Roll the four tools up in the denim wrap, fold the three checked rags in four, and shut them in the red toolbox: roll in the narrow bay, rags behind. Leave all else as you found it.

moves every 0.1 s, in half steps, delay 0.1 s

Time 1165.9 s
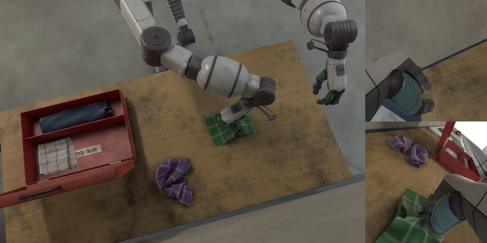C573 R545790341498600500405498470000t520543653i531559654m506561654e470725398 L631757357490598483470514594023t521464653i530421655m506421655e624763490

R500458500e502462504
R501456498e503462507
R501456498e502460508
R500456500e505464506
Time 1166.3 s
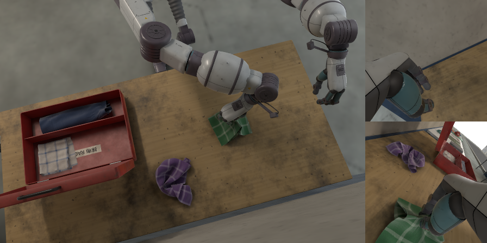C573 R545781341498600499405498470000t520543653i531559654m506561654e470717399 L631757357490598483470514594023t521464653i530421655m506421655e624763491

R502458501e504468508
R502456501e502466508
R500458500e502466508
R500456500e505466511
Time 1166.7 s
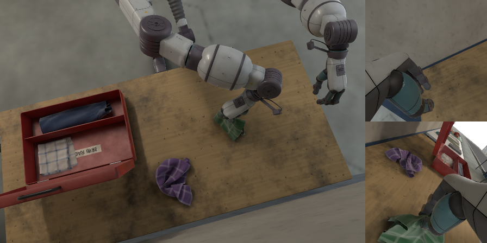C573 R545773341498600500405498470000t520543653i531559654m506561654e471712400 L631757357490598483470514594023t521464653i530421655m506421655e624763491

R502456501e505466511 Le500498500
R502460501e505470511
R500468500e505472511
R498476499
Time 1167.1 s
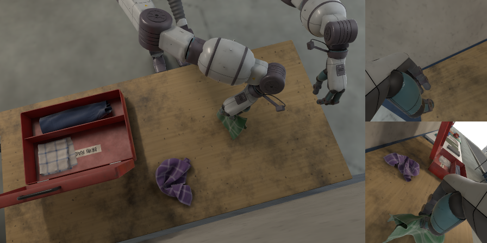C573 R545765342498600500405498470000t520543653i531559654m506561654e472706402 L631757357490598483470514594023t521464653i530421655m506421655e624763491

R498486499
R500492500
hold
hold
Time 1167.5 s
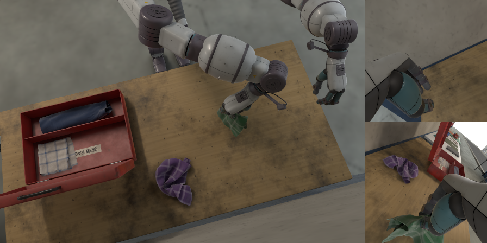C573 R545761341498600500405498470000t520543653i531559654m506561654e472703403 L631757357490598483470514594023t521464653i530421655m506421655e624763491

hold
hold
hold
hold
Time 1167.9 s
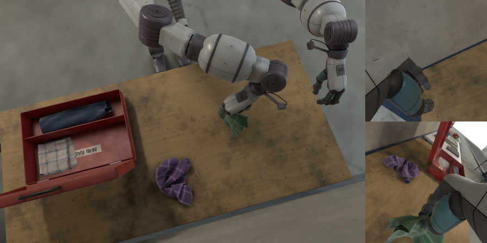C573 R545761342498600500405498470000t520543653i531559654m506561654e472703403 L631757357490598483470514594023t521464653i530421655m506421655e624763491

hold
hold
hold
hold
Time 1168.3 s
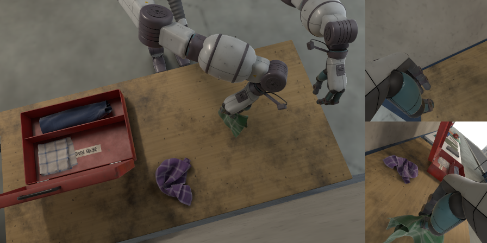C573 R545761342498600500405498470000t520543653i531559654m506561654e472703403 L631757357490598483470514594023t521464653i530421655m506421655e624763491

hold
hold
hold
hold
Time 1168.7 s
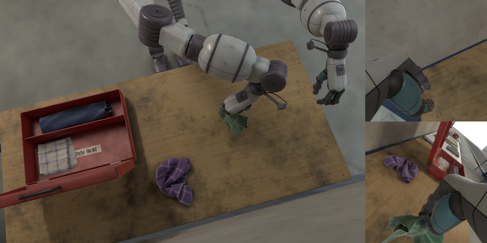C573 R545761342498600500405498470000t520543653i531559654m506561654e472703403 L631757357490598483470514594023t521464653i530421655m506421655e624763491

hold
hold
hold
hold
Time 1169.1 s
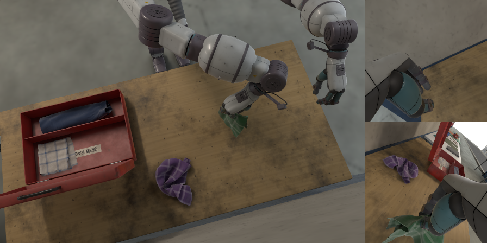C573 R545761342498600500405498470000t520543653i531559654m506561654e472703403 L631757357490598483470514594023t521464653i530421655m506421655e624763491

hold
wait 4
R493498500
R486492500
R470484501499502497500e465476488
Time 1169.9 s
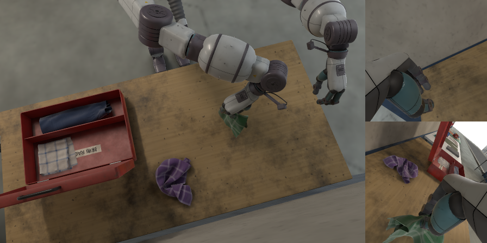C573 R545761342498600500405498470000t520543653i531559654m506561654e472703403 L631757357490598483470514594023t521464653i530421655m506421655e624763491

R458476505499504497500e449464486
R445470506501506498500e440462485
R439464504501506498500e433458488
R430470503501506498500e431446494
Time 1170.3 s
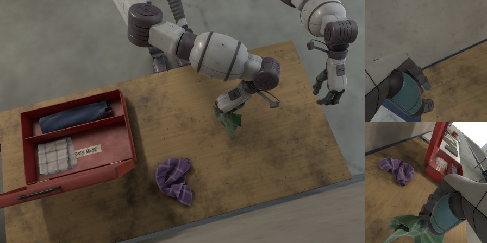C573 R537756342499600499404499472000t520543653i531559654m506561654e462696400 L631756357490598483470514594023t521464653i530421655m506421655e624763490

R425468499501504498500e426440498
R418470499e419452495
R413474499e414466491
R409476495
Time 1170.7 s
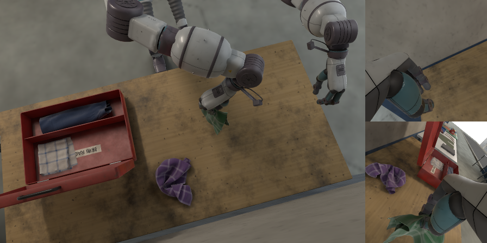C573 R522751342500600499403500475000t520543653i531559654m506561654e447686399 L631757357490598483470514594023t521464653i530421655m506421655e624763491

R407476494
R407478494
R409476495e413478503
R407478494e415478507
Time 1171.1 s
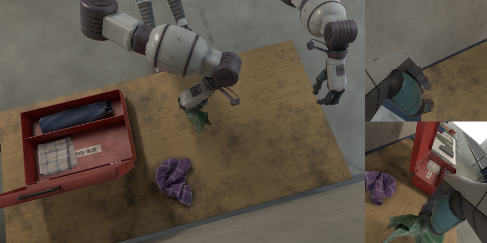C573 R503746341500600499403500475000t520543653i531559654m506561654e428681397 L631757357490598483470514594023t521464653i530421655m506421655e624763491

R407480494e417482508
R406484491e415492507
R407488487501502498500e416494510
R406494481e418500509
